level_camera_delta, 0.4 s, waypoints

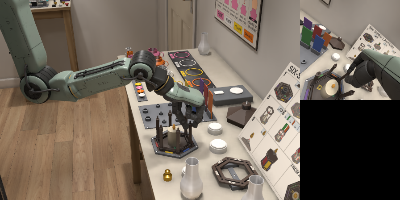R 108 613 971, 9 100 1, 99 -9 11, 2, tips 20 42 149, 22 71 150, 8 54 75, -13 51 68. Base. Camera 1556, -2 47 88, 100 3 0

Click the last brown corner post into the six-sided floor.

R502486503500500500498t499503500i499498500m499498514r500497512
